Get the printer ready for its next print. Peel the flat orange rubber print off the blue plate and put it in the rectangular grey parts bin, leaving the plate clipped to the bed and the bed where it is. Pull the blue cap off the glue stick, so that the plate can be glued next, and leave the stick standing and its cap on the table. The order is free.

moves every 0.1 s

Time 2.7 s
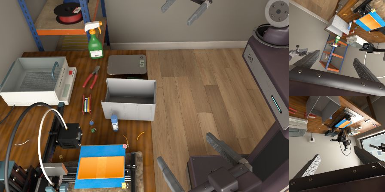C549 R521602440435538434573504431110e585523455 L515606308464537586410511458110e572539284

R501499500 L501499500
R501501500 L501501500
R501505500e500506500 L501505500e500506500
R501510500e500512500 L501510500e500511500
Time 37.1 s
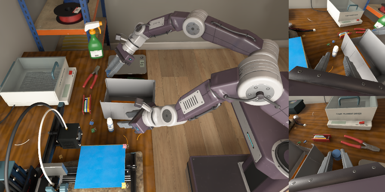C549 R448690455436570469457501590026e545614450 L473677378437566540554500584044e558585340

R501546502501505500500
R501538501501504500500
R501528500500503500500
R501517499
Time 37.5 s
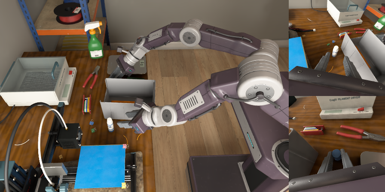C549 R448705455435571472462501592026e543625450 L473677378437566540554500584044e559585340

R501508498
R502503498
hold
hold
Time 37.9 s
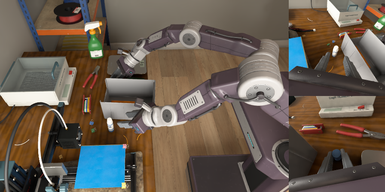C549 R448707455434570473462500592026e543626450 L473677378437566540554500584044e558585340

R501500499
hold
hold
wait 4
R501500499501500500516
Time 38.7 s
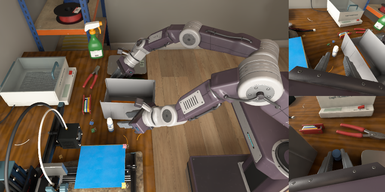C549 R448707455434570473462500592026e543627450 L473677378437566540554500584044e558585340

hold
hold
L501499499
R503495500
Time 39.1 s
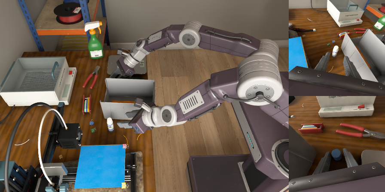C549 R448707455435571473462500592042e543627450 L473677378437566540554500584044e558585340

R506491501
R511484503 L501499499
R517476505500500499500
R520469506
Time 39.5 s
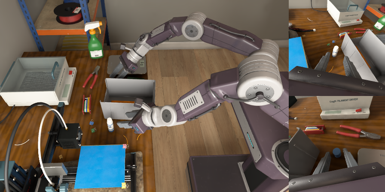C549 R453699457435571473462500593042e545618451 L473677378437566540554500584044e558585340

R521464507
R520462506
R518463506
R514469504
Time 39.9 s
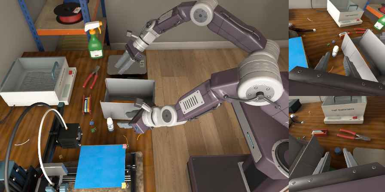C549 R461684460435571474462500593042e551602452 L473677378437566540554500584044e558585340

R510480502
R506489501
hold
hold
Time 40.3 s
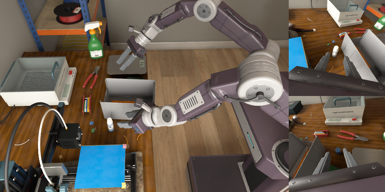C549 R462680461435571473462500593042e554597452 L473677378437566540554500584044e558585340

R501499499500500501500
R501499499
hold
hold
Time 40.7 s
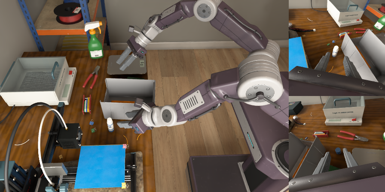C549 R462680461434571473462500593042e554597452 L473677378437566540554500584044e558585340

hold
hold
hold
hold
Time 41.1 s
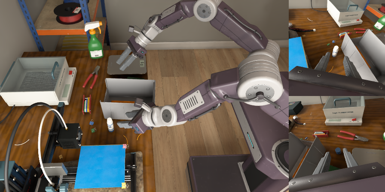C549 R462680461434571473462500593042e554597452 L473677378437566540554500584044e558585340

hold
hold
hold
hold
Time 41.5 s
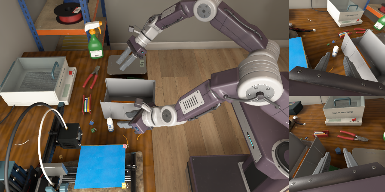C549 R462680461434571473462500593042e554597452 L473677378437566540554500584044e558585340

done
